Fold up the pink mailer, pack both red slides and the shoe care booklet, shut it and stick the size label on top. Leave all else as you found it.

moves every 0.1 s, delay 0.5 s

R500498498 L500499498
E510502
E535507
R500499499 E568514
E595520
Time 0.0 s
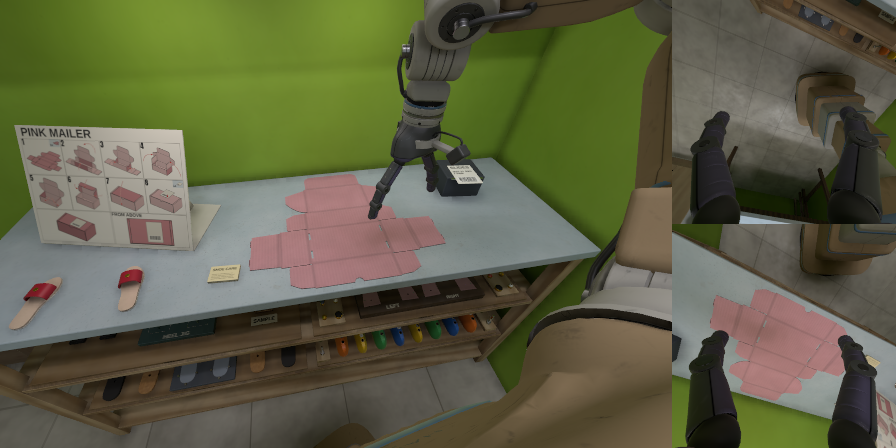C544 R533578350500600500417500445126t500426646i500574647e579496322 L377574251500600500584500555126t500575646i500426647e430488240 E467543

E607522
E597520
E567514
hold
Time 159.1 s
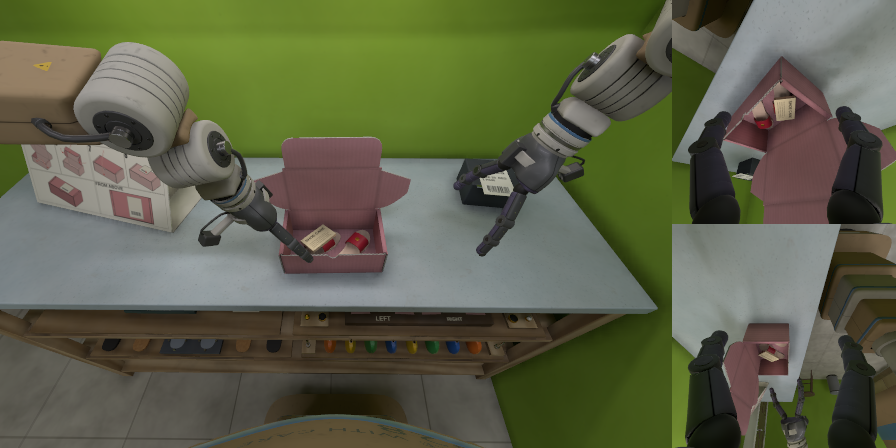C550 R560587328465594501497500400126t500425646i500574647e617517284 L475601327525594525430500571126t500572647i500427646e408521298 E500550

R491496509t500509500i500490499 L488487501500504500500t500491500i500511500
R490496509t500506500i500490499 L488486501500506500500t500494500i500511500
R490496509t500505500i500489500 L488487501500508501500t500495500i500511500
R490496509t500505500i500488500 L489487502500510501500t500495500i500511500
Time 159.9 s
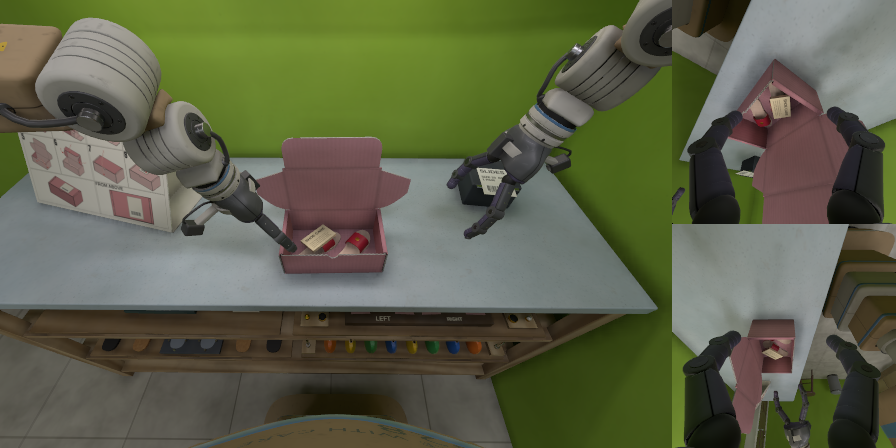C550 R556586333465594500497499400099t500441646i500557647e612516287 L471596328526594524434500575098t500558646i500444647e403518295 E500550

R490496509t500508500i500488500 L492489509499510500500t500492500i500512500e502492498
R491496509t500508500i500488500 L494490511500510501500t500492500i500512500
R492496509t500508500i500495500 L495491512500509500500t500492500i500505500
R492496509t500512500i500495500 L496492513500509500500t500488500i500506500
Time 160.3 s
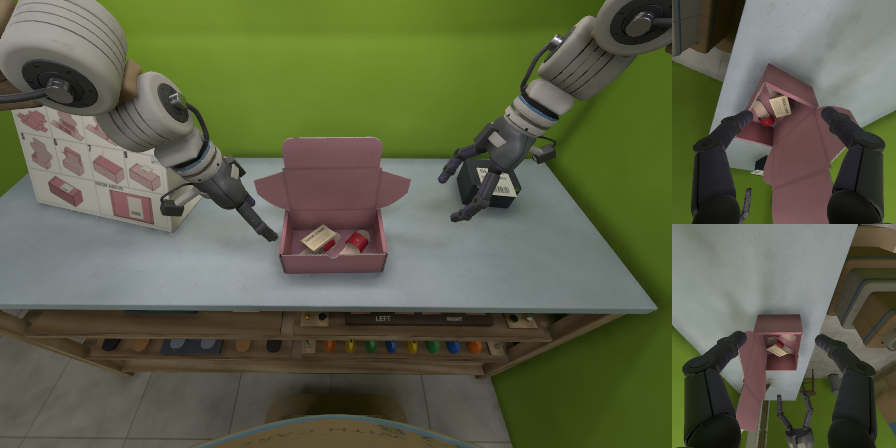C550 R552585337465594500497499400078t500449646i500544647e606515291 L466591330528594519445499584078t500551646i500457647e399516293 E500550

R491496509t500512500i500497500 L497493514500510500500t500488500
R490497510t500508500i500499500 L499493515500510500500t500495500i500502500
R491497509500499500500t500505499i500489498 L500494515500510500500t500497499i500507498
R491497509t500504500i500499500 L500494515501510500500t500496500i500501500
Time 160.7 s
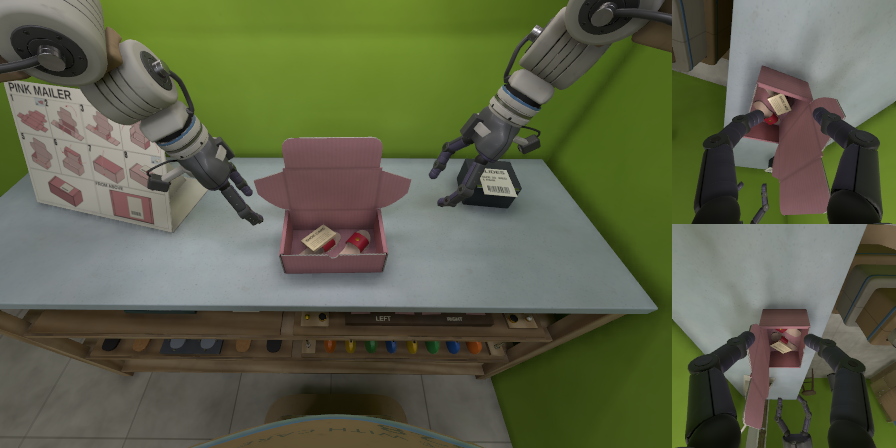C550 R549584342465594500498499400055t500458646i500530647e600514294 L463587334530594514459500591054t500541646i500470647e399513291 E500550

R491496509t500508498i500490497 L500495515501510499500t500495499i500505499
R491496508t500502500i500504501 L500495514500509499500t500493498i500507498
R491496508 L500495514500509499500t500499500i500498500
R491497509500500500500 L500495515501509500500
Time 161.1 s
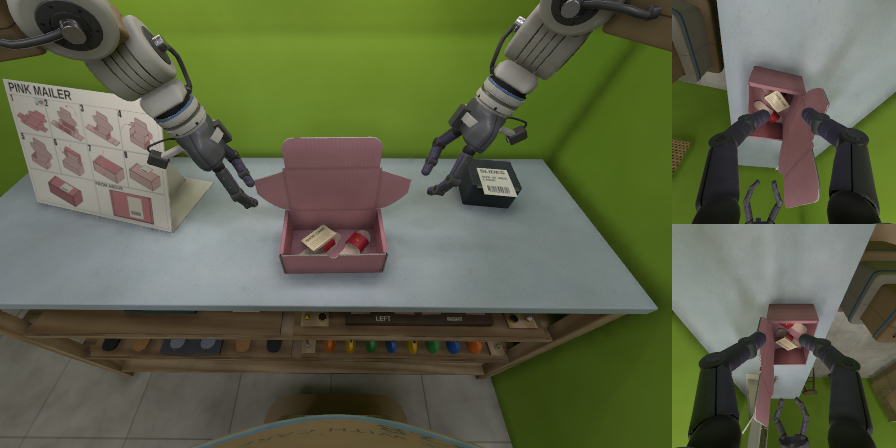C551 R545583346465594500498499400037t500471646i500525647e593513296 L462584340532594509472500596037t500529647i500476647e403512293 E500550

R491497508 L500495514501508500500
R493497506 L500495510501505500500i500497501
R495497503 L501496507
hold
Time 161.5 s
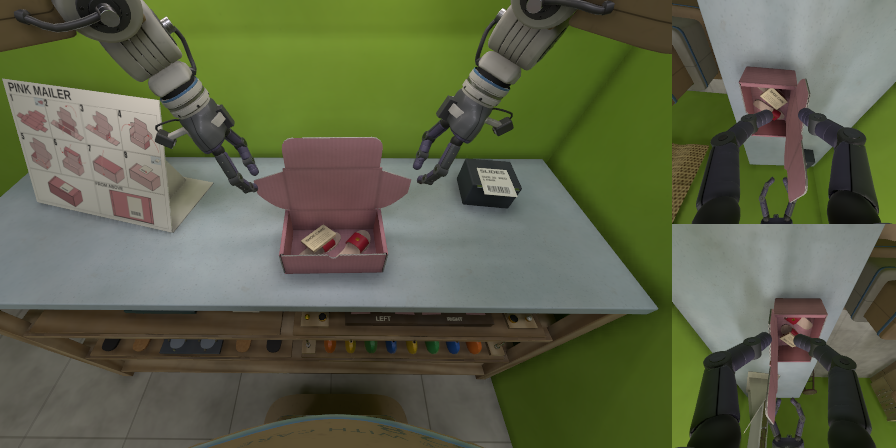C551 R541582351465594499499498400024t500478645i500519645e584512298 L462583347534594504487501599027t500524645i500481646e410511295 E500550

R500499498 L500499499
hold
hold
hold
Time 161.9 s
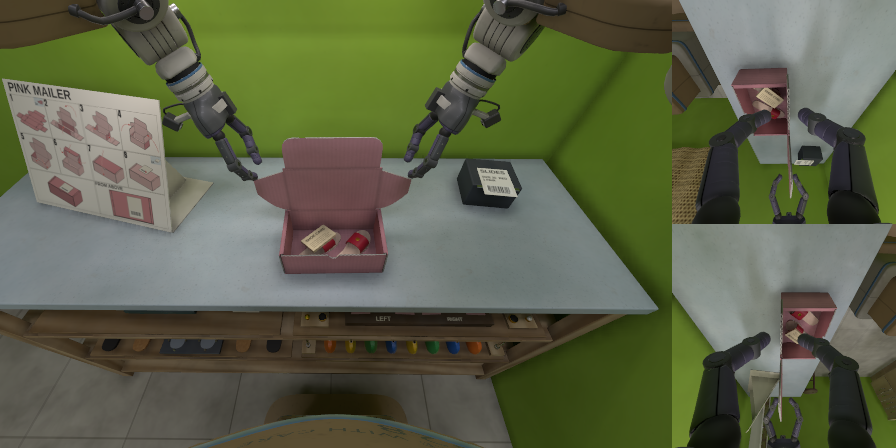C551 R538581355465594499499498400032t500476646i500524647e574513299 L462581353535594500498500600031t500525646i500477646e420510297 E500550

hold
R500500496 L501499497
R500500495 L501499496
hold
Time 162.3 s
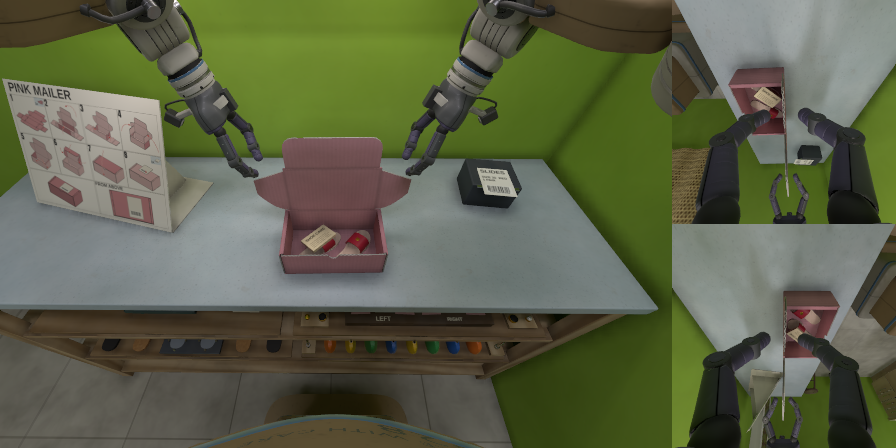C551 R537581356465594499499498400032t500476646i500524647e572513300 L462581355535594501498500600032t500525646i500476647e422510297 E500550

R501499496
hold
hold
R495513496t500505500i500494500 L505514497t500495500i500505500
R490526495500501500500 L510527497
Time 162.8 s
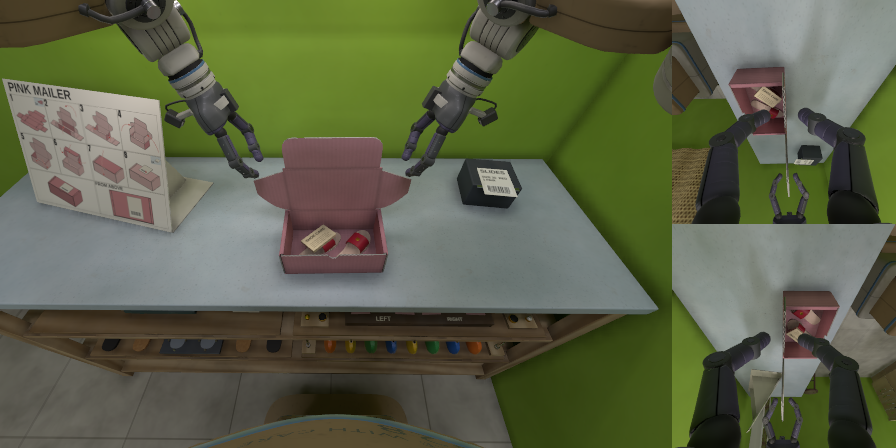C551 R537581356466594499499498400032t500476646i500524647e573513300 L462581354534594501498500600032t500525646i500476647e422510297 E500550

R489529496 L511529497t500495500i500505500
R491522497t500505500i500494500 L509522498t500495500i500505500
R494514497i500494500 L506513498t500495500i500505500
R497507497t500504500i500494500 L503506497t500495500i500505500
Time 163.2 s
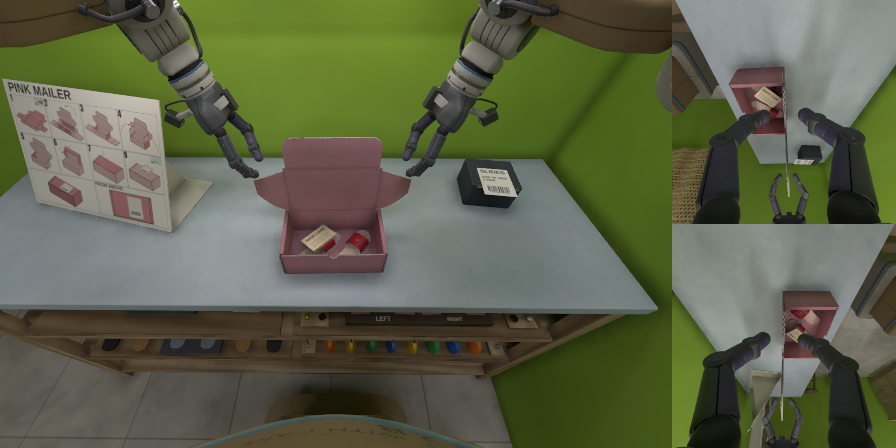C551 R537581356465594499499499400032t500476646i500524647e573513300 L462581354534594501498500600032t500525646i500476647e422510297 E500550

Rt500505500i500494499 Lt500495500i500505500
Ri500494499 L500500498t500495500i500505500
Rt500505500i500495500 Lt500495500i500505500
R501499496500502500500t500505500i500495500 L500499497500498500500t500495500i500506500
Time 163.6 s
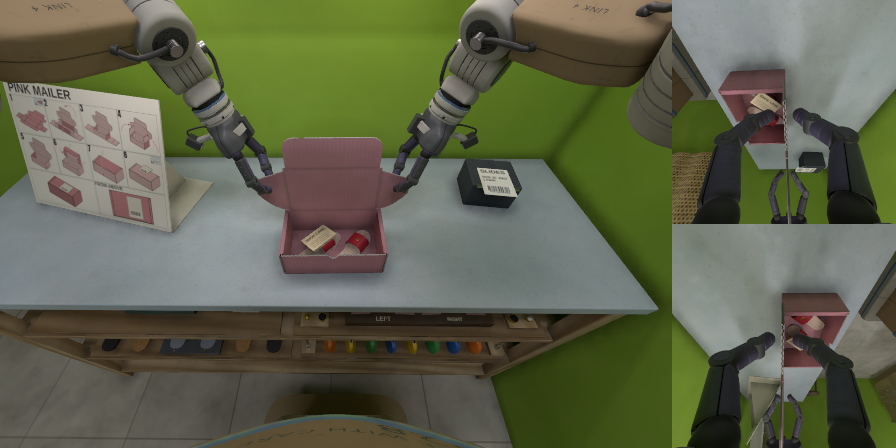C551 R532593355466594499498498400018t500482646i500517647e574519301 L466593354534594500498500600019t500518646i500482647e422517299 E500550

R500499494501511500500t500505500i500496500 L500499494500488500500t500495500i500506500
R500499491501521500500t500501500i500498500 L500499491501478500500t500495500i500506500
R500499489501526500500t500503498i500494497 L501498489501472499500t500497498i500505497
R498499489501528499500t500507496i500488494 L502499489501470500500t500493496i500511494
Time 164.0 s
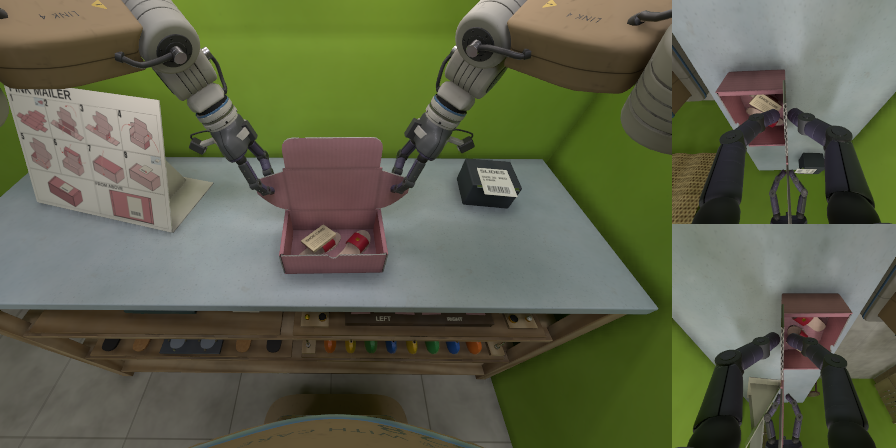C551 R532594355466594499498498400006t500488646i500510646e574521302 L467594354534594501498500600007t500512646i500488647e422518300 E500550

R495498488499533498500t500511495i500484492 L505499488499465501500t500489494i500516491
R493498487498539497500i500486493e495495500 L508498487497460502500
R490498488496541497500t500511495e481482500 L511498488496460503500e522497505
R487498489495541497500e468476500 L514498489495460503500e533487504
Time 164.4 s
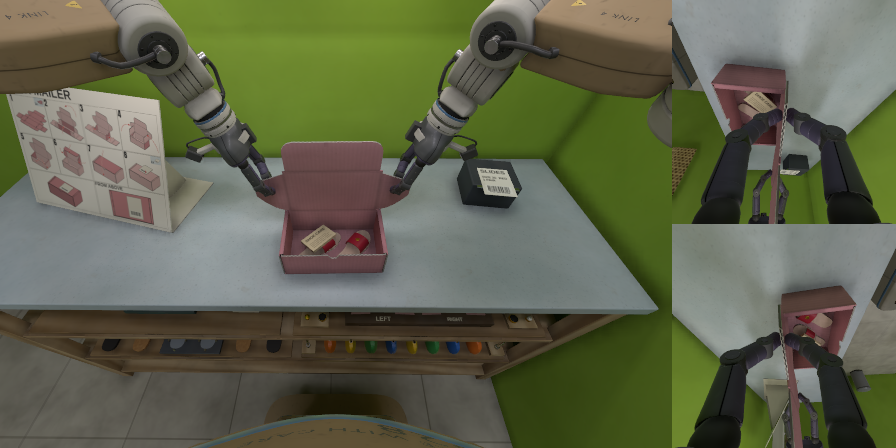C551 R532594353466594507478499403001t500490646i500508647e582522301 L467594352534594509477499597000t500508647i500492648e416518299 E500550

R486498491493538499500e466484501 L515498491493462500500i500514494e535484502
R485499492493536503500e471491501 L516499492493463497500e530490502
R485499493495533506500e481497501 L515499494495467494500e521495501
R487500494498527507500e491502501 L514500495497473493500e510500501
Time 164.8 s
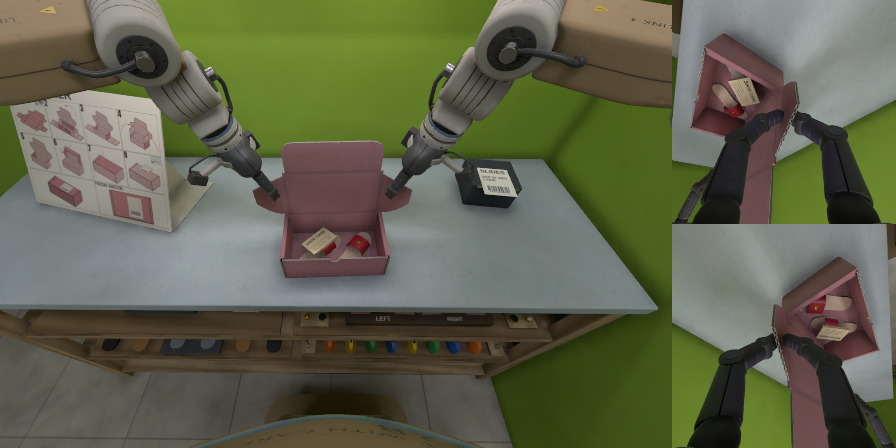C551 R531594349478595521433500426000t500490646i500505646e588523300 L468594348523595522430500572000t500509646i500493646e410520298 E500550

R490502492501518507500 L511502493501482492500
R493505489505507507500 L507505489506492493500
R496509484512500506500 L503509485512500495500
R498513481518497503500 L502513482518503497500
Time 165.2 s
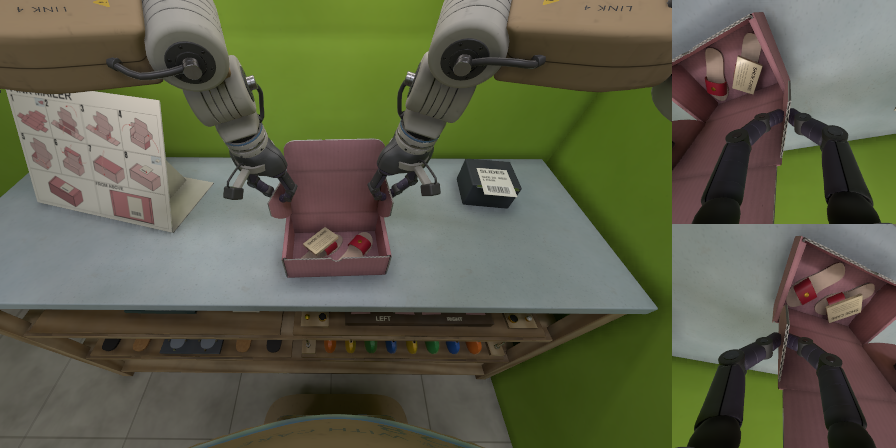C550 R526594346489597521404495472000t500491646i500505645e577516300 L473594345511597523403505525000t500509646i500494646e422515299 E500550

R498517479523497501500 L501518481524503499500
R499521480526498500500 L501521481526502501500
R499523483527499500500 L501523483527501501500
R499521486525499500500e461518507 L501521486525500501500e550517508
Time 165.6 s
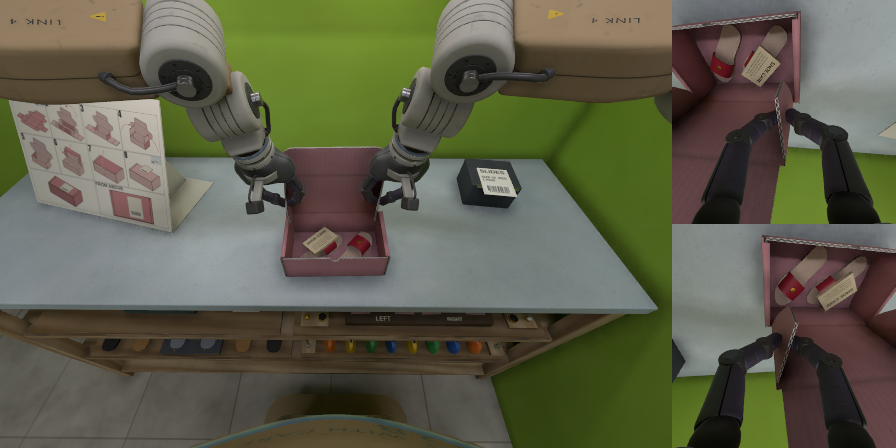C550 R522595344485595529401486493000t500491646i500506646e578517301 L477595342515594531401514504000t500508646i500494646e420516299 E500550

R499516489519499500500e455512504 L501516489520500500500e555511504
R498509493513499501500e462508501 L502509493513501500500e547508501
R498504496507499500500 L502504496507501501500
hold
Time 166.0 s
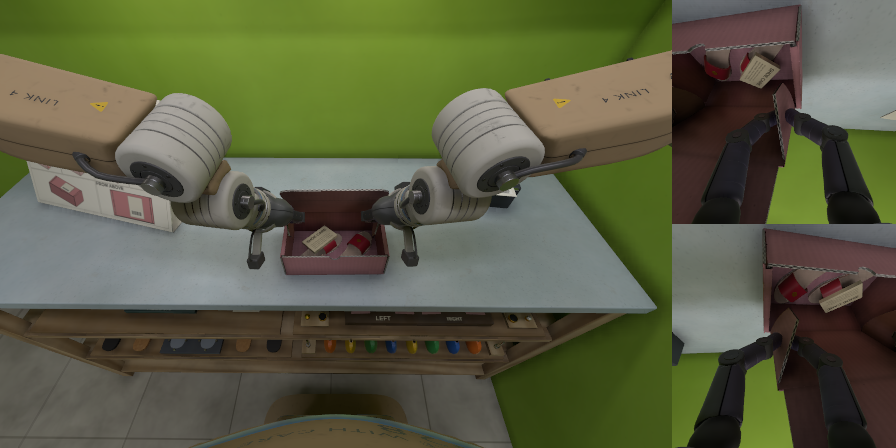C550 R523602337483579559402489486000t500491645i500506646e582522302 L477602336517578560401512512000t500508646i500494646e418521301 E500550

R499500498
hold
hold
R499499499499500499500t500508497i500490496e502496500 L500500499499500501500t500491496i500511495e495496499
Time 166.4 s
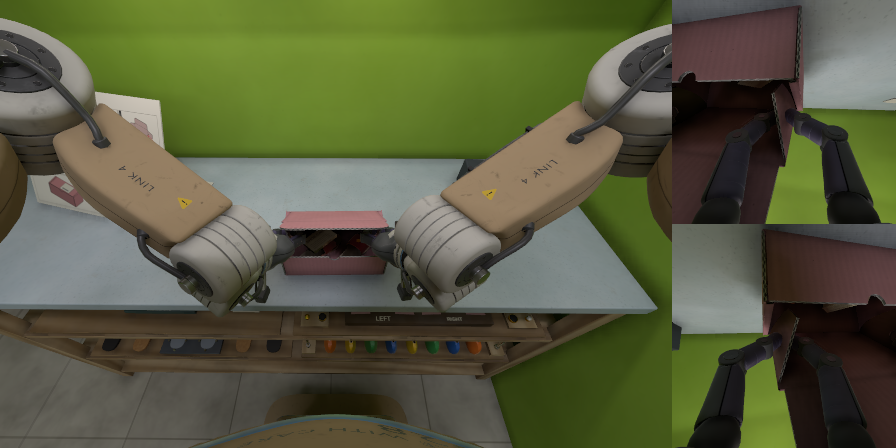C550 R522608334481562576402491483000t500491645i500506646e567527303 L477608333518561578402509515000t500508646i500494646e437526303 E500550

R499498498498500499500t500503499i500497499e504491499 L500498498498500500500t500497499i500504499e493491498
R501495496498498500500t500499500i500501500e511488499 L498496496498502499500t500501500i500499500e488487498
R504492493497497502500t500497500i500503500e518485498 L496492492497503499500t500503500i500497500e482485499
R508483485496496502500t500496499i500505499e521479496 L493483484496504498500t500505500i500495500e480479497
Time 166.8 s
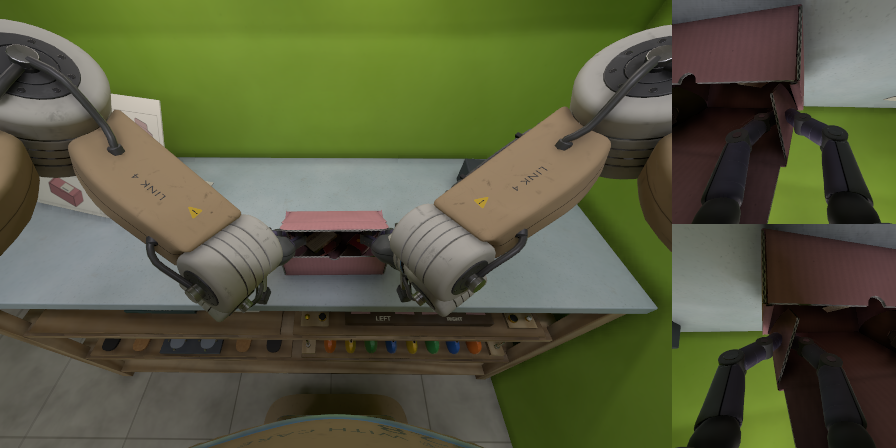C550 R522608334481561577402491483000t500491645i500506646e564528303 L477608333517560578402509515000t500508646i500494646e440527302 E500550

R512477477496496502500t500483499i500518500e522475494 L488477478494503498500t500511499i500488499e472475494
R523481478t500472499i500529500 L477482478487502499500t500511499i500490500e434484491
R532490484499498500500t500473500i500527501 L469489484482502500500t500505500e406497484
R525496495500493496500t500487500 L480492490489507501500e425506484
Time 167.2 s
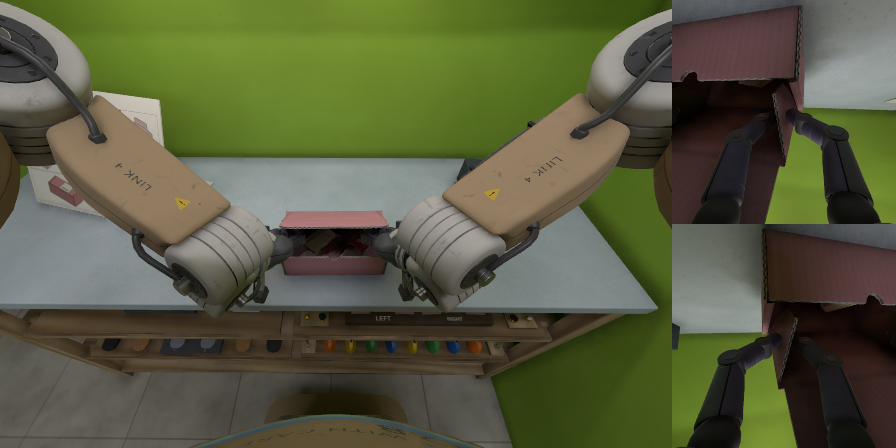C550 R522606333479563575402490481002t500489646i500507646e566525303 L477607332520561577402511516001t500510646i500493647e438524302 E500550

R517496504501487492500e586532486 L497491493498512502500t500498500
R514496509502483490500 L507492495503515504500
R513495509502482490500t500501501 L509493495504515504500t500499500
R511495511503478489500 L508492494506517504500
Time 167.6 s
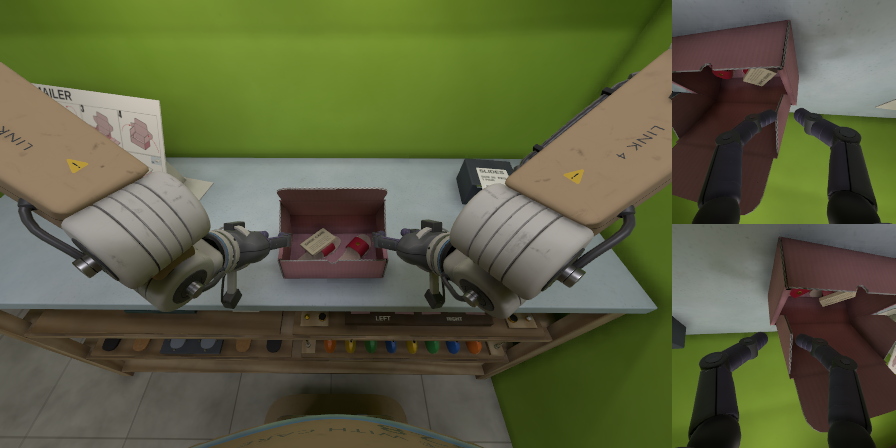C550 R529599326474565571404486477043t500467646i500527647e573515301 L469600325523571567403515518022t500521646i500483646e424515300 E500550

R512495515505472487500t500501500 L509490492509521505500
R515495520507467486500 L512488492511525505500
R515497525510463485500 L514487491514528506500
R512501528512459485500e513504487 L515485490517531506500
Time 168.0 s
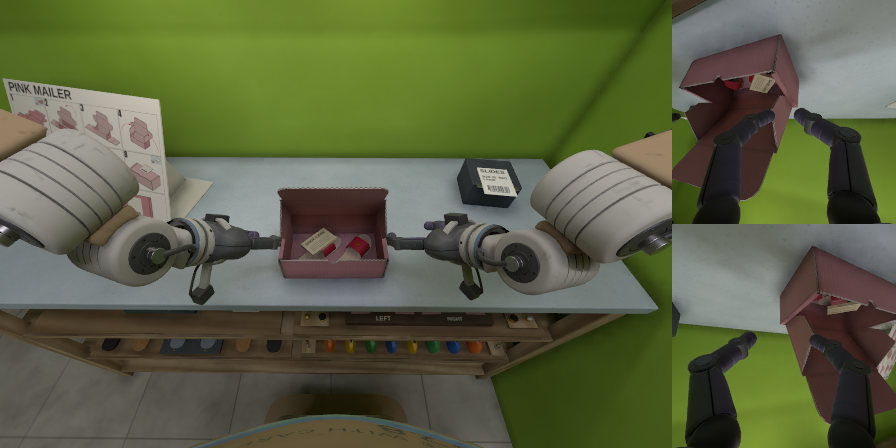C550 R537599327469568567408497460063t500459646i500539647e603524295 L468597322531574560407512534022t500520646i500481647e403516294 E500550

R507505530514458486500 L515484491519531506500
R503507531515458488500 L515484492520530505500
R499510530517458490500 L516483494522529504500
R495511528519458492500 L516482495523528504500e483519487
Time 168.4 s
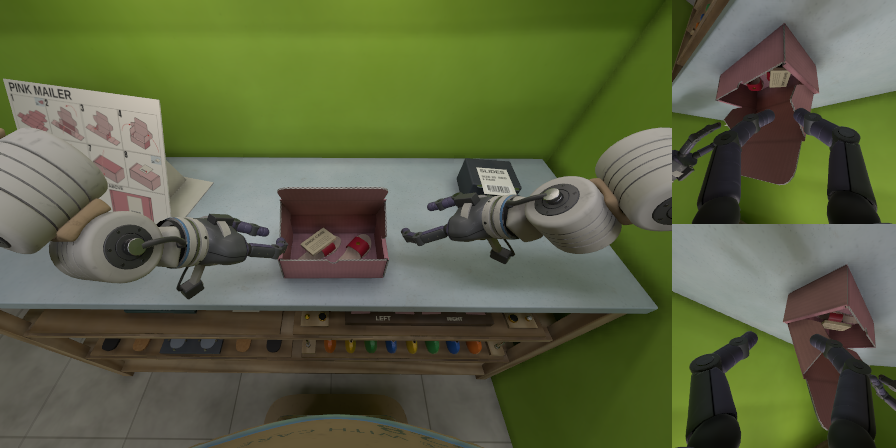C550 R542597335457570556434518427062t500461646i500539647e623532282 L473593320545569557422499562022t500520646i500481647e393521292 E500550

R489511525520459494500 L515482498525527503500e488514487
R483509523521460497500 L515481500525525502500e490514491
R477507518523460499500 L514481503522521501500
R473505511524461501500 L513481505516515501500
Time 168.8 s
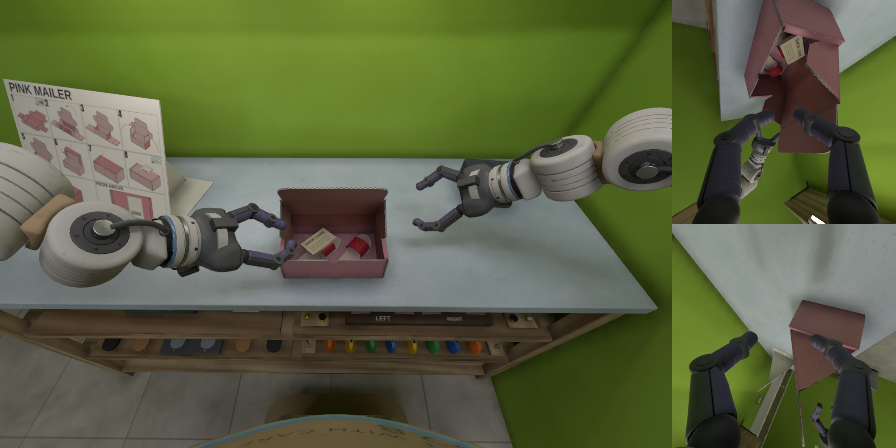C550 R545600348441571538492543410062t500461646i500539647e624534281 L480586316563559551457472586022t500520646i500481647e382532285 E500550

R470502506525462503500 L513480508509508500500
R469501503526463505500 L513481509
R469501501523469506500 L512483513
R467501500518477506500 L511485516
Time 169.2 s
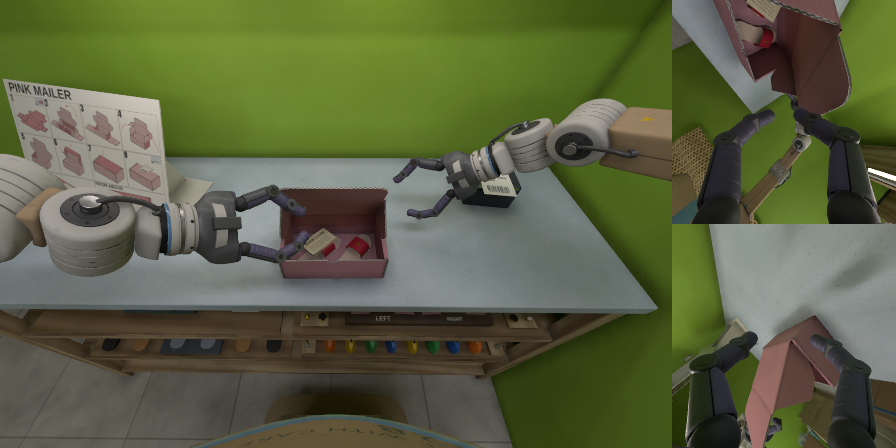C550 R539605358428567518545565438062t500461646i500539647e611536292 L487579316578546543491441580022t500520646i500481647e377538280 E500550

R459501496510487504500 L508488518
R450501492504495501500 L506490519
R450500489502499500500 L505492516
R459500488 L504495511
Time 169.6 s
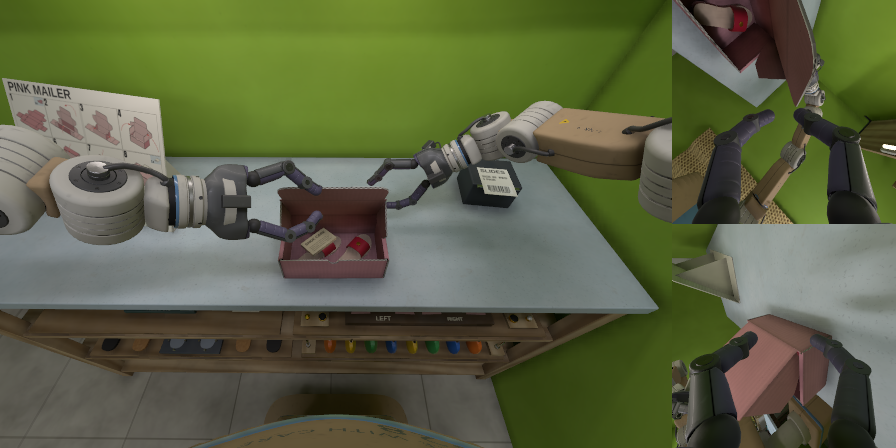C550 R526606360420560498560580496062t500461646i500539647e592541301 L493571320582542539499432573022t500520646i500481647e380537282 E500550

R476499490502500501500 L502497506
R491498491
R498498493
hold
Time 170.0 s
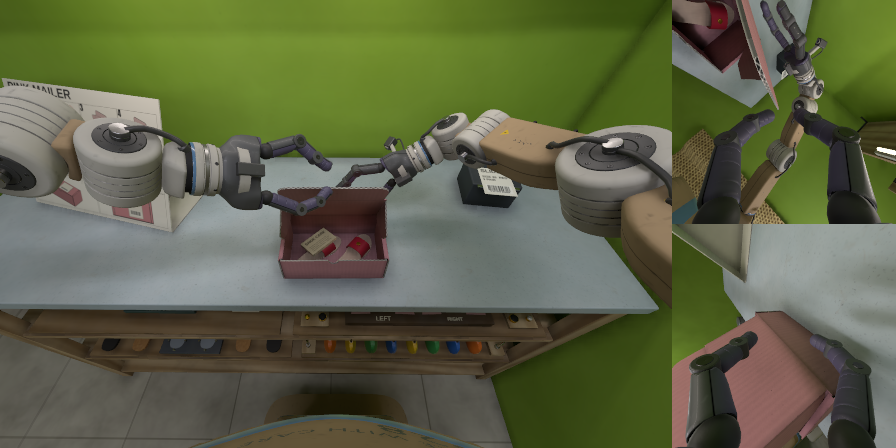C551 R507607359419557491556581517062t500461646i500539647e575548303 L496566328582542539499432574022t500520646i500481647e384534286 E500550

hold
hold
hold
R502498499 L501498499
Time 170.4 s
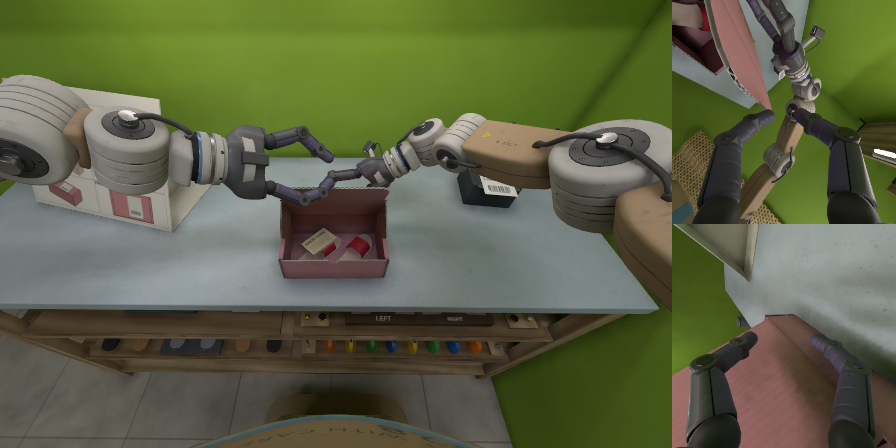C551 R498607355418557491555581519062t500461646i500539647e572547303 L497566331582542539499432574022t500520646i500481647e386533287 E500550

R502497500 L502498500
hold
L501499499
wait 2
R502499490505497500500 L501504487503501500500t500495500i500505500
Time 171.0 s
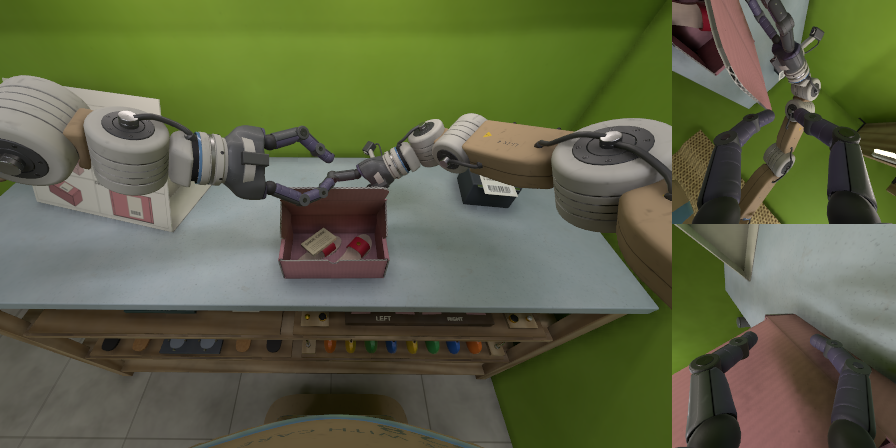C551 R498607356418557492555582518062t500461646i500539647e573546303 L497566331582542539499432574022t500520646i500481647e386533287 E500550

R503499483509496501500 L501508478505501500500
R504498485507497501500 L501507483504501500500t500495500i500505500e498507497
R502498492 L501505495t500495500i500505500e499501500
L501503502t500495500i500505500e501502501
L500503502t500495500i500505500
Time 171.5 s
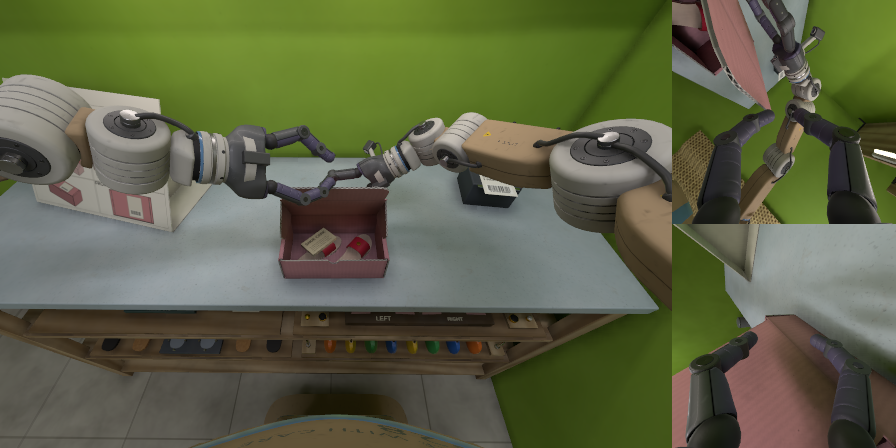C551 R498607356418557492555581519062t500461646i500539647e573547303 L497566331582541540499432573021t500519646i500481647e386533288 E500550

L500504501t500495500i500505500
R501498497 L501504501t500495500i500505500
R501498496 L501505499501500500500t500499499i500502499
R501498496501499500500 L501507496502500500500t500492496i500513494
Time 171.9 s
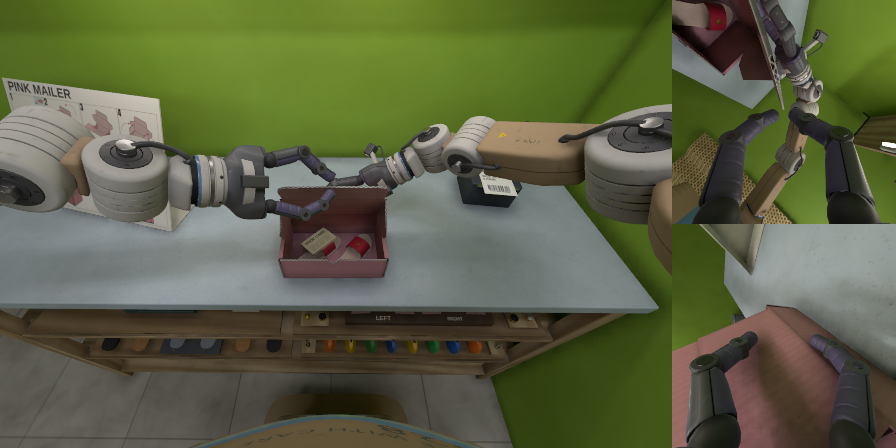C550 R499607351418557493553580528062t500461646i500539647e579543304 L497569326582540540500429570008t500513646i500487647e384536287 E500550

L500509491506500500500t500489495i500517492
R501499497501499500500 L500512486510500500500t500481490i500526485
R501499496 L500516486513499500500t500478487i500529480
Ri500499499 L500517489514499500500t500478487
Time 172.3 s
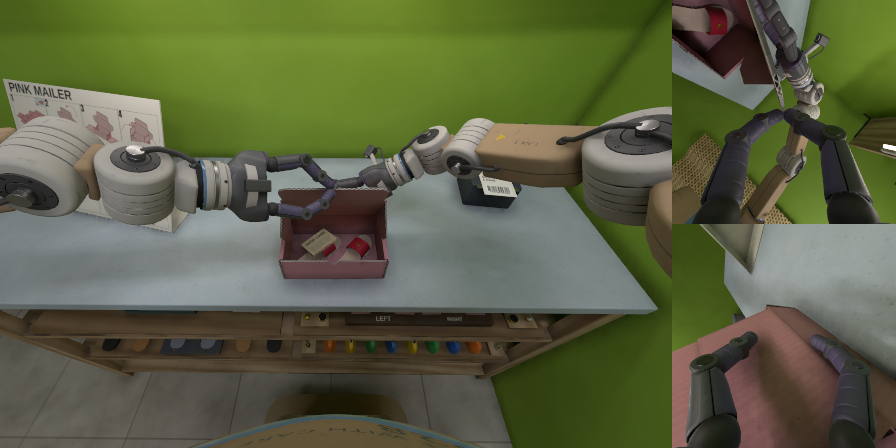C551 R499608351418557493553580528062t500461646i500539647e579543303 L497572327583540540500429570000t500507646i500492647e385538287 E500550

L500518492515499501500i500529481
R500499498498501500500i500497499 L500518496515499501500
L499517500514499501500
R501500497497501500500 L500517502512499501500t500478488i500527482
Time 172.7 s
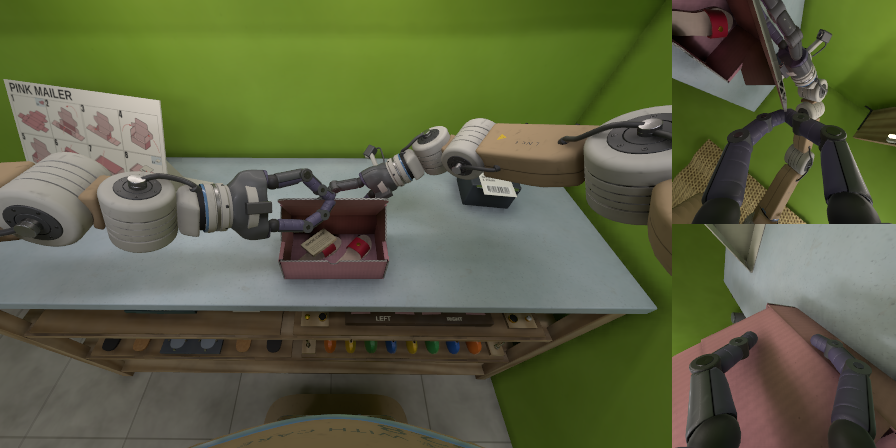C550 R499608351418557493553579530063t500461646i500540647e580543304 L497575323583535544500422562000t500506645i500497645e383543286 E500550

Ri500495500 L500518503512498501500t500482491i500522487
Ri500494500 L500519503514498500500t500485493i500516491
R501499496499500499500i500495500 L500518500514499500500t500486494i500515492
Ri500496500 L500519499514499500500i500515492
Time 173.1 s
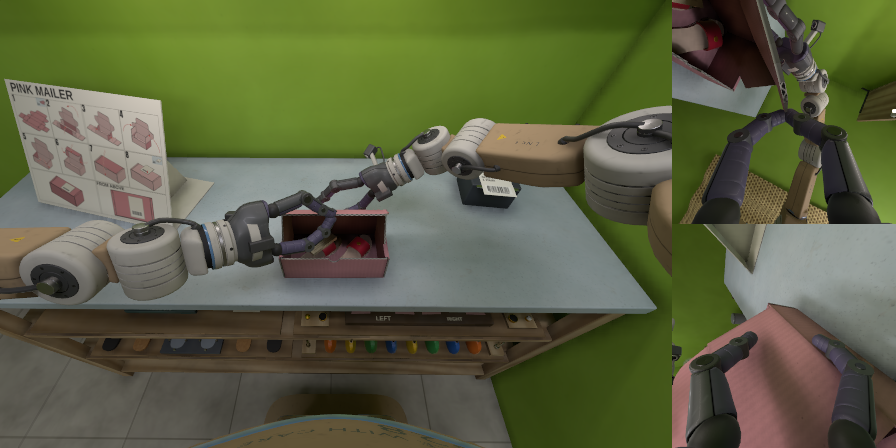C550 R499608352418557494553580530065t500461646i500542646e580543304 L498581319583524550500410544000t500507645i500497645e382557282 E500550

R500498497500499500500i500496500 L500520500513499500500t500488495i500512494e508520492
R501498497501499500500 L500520501511499500500t500487494i500514493e508516495
L501517503508499500500t500486493i500515492
R501498497501499501500 L501515503506499500500t500485493i500517491
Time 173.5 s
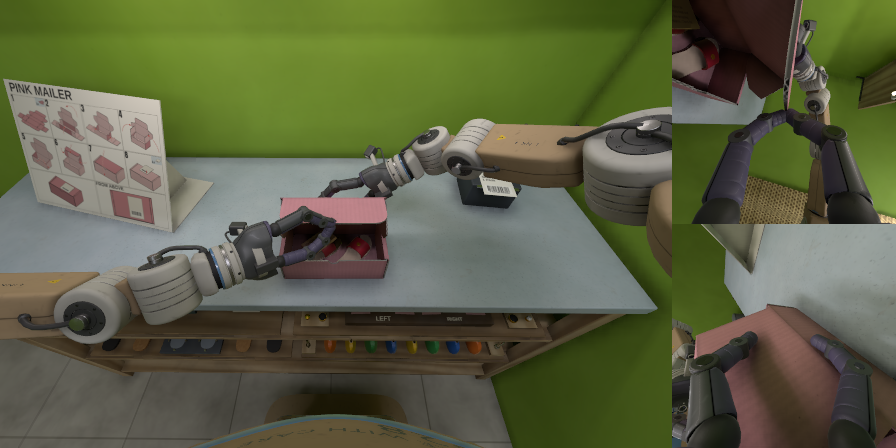C550 R499608351418557493553580528062t500461646i500539646e580543304 L497587319583514554500403526000t500507646i500498645e383568276 E500550

L500509502t500484492i500518490
R500499497500500500500 Lt500483492i500519490
L501500500500500500500t500486493i500516491
Lt500493497i500506497
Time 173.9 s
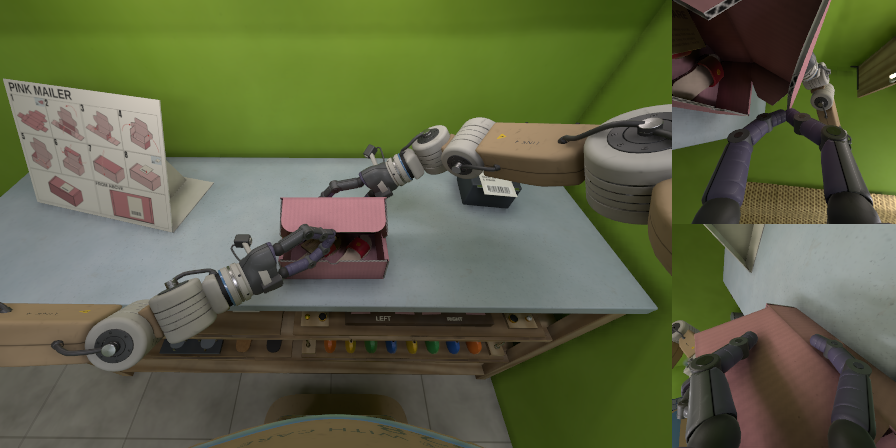C550 R499608351418557493553579530062t500461646i500539646e580543303 L497595319583505556500400509000t500508646i500497645e386577272 E500550

Ri500497500 Lt500497498i500500499
L500498499499500500500t500498498
R500498497502499500500 L500495500494500500500t500501499i500497500
R500498496504498501500 L499492501489500500500t500507500i500491501
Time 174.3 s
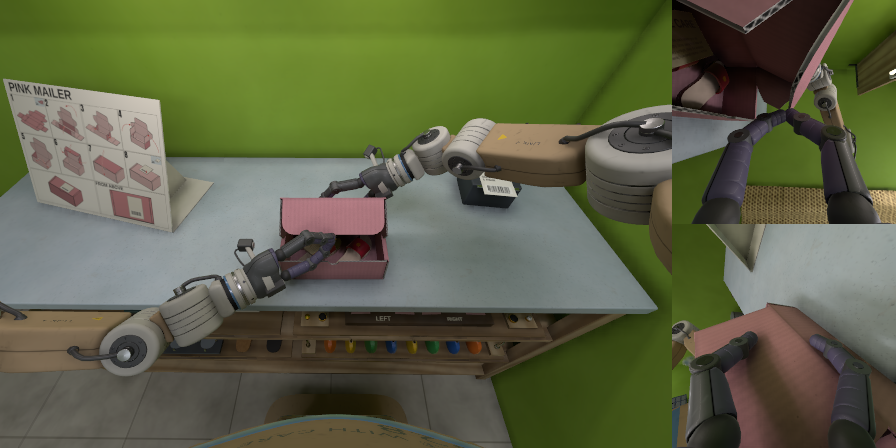C550 R499608351418557493553579531061t500461646i500539647e580543303 L497598320582503557499400505000t500508646i500497645e387580271 E500550

R501499496503498501500 L499494503485500501500t500510500i500487501
R501500497 L500496506484500501500t500510500i500489501
R501501497i500502500 L500499508483500500500t500508501
R501502496 L499502507484500500500
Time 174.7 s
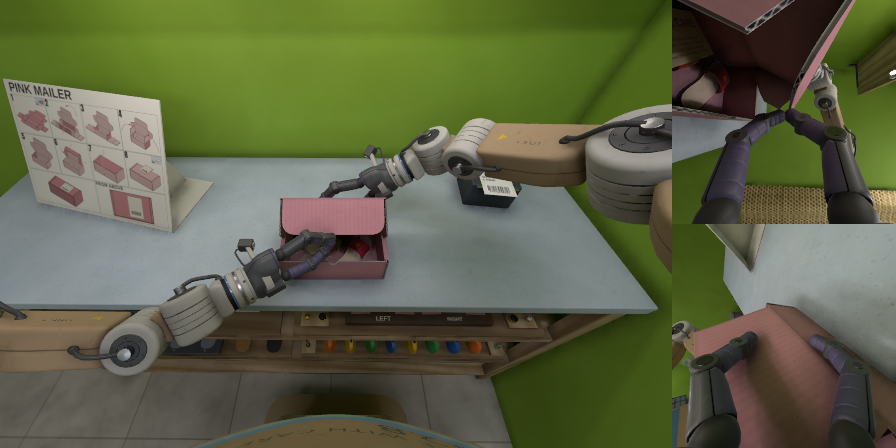C550 R499608350418557493553579531061t500461646i500538647e580543303 L497598320582503556499400507000t500509646i500495645e387580271 E500550

R501502496502498500500 L500506503486500501500i500500501
R501502495505497500500 L500508501488500501500t500500501i500501500
R501502494508494500500i500501500 L500513497487500501500i500501500
R502502493511492500500t500503500 L500518493484500501500t500499501
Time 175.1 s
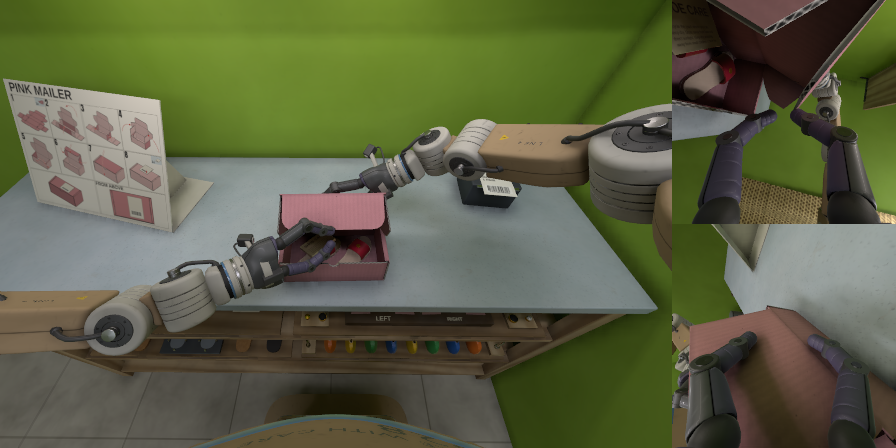C550 R499608350418557493551579534060t500460646i500536647e581543303 L497597322583515554499404528017t500517645i500483646e385574274 E500550

R503502493513491500500 L501519491483500501500t500497500
R503503494513491501500t500504500 L501516491484500500500t500496499
R503502494512491501500t500504500 L500514492487500500500t500497499e502494506
R503502494511492500500t500504500 L500512494491500501500e503496505
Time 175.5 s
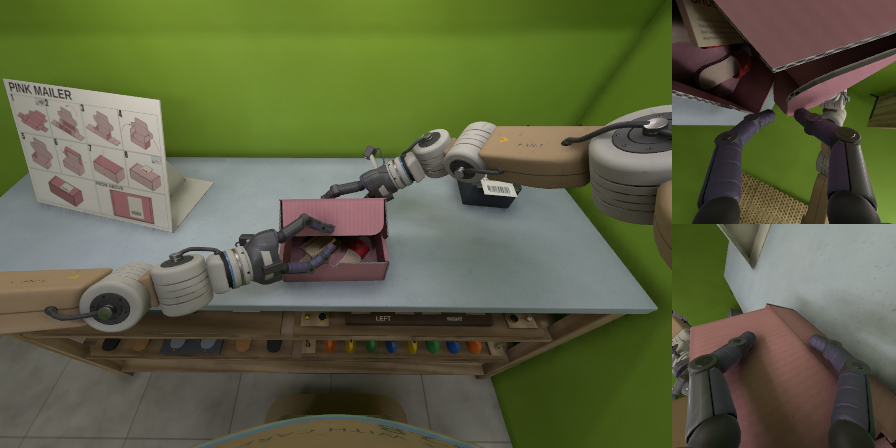C550 R499608350418556494550577539063t500458646i500538647e581543303 L497600323583526550500411546021t500520646i500482647e385570277 E500550

R503503494509493500500 L500512496495500501500
R502505493508494500500 L500512498
R503506492508494500500 L499510499i500488504
R504508491509492499500 L499508500500500502500i500483506
